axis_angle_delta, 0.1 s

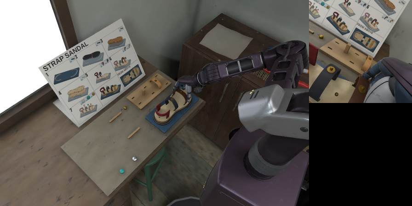R 386 -355 86, 6 23 -97, 98 -18 1, 50, tips 13 -5 104, 13 78 107, 5 38 53, -9 36 47, -18 35 42. Base. Camera 137 290 960, 30 -50 -81, -84 -54 3

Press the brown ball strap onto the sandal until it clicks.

position: 0.0 0.0 -0.1; rotation: 0.64 0.74 0.22 0.2; gripper: 3.5; thumb: 0.1 2.8 0.1; index: 0.0 -1.9 0.1; middle: 0.0 0.0 0.1; ring: 0.0 0.0 0.0; little: 0.0 0.0 0.0
base: 0.0 0.0 0.0
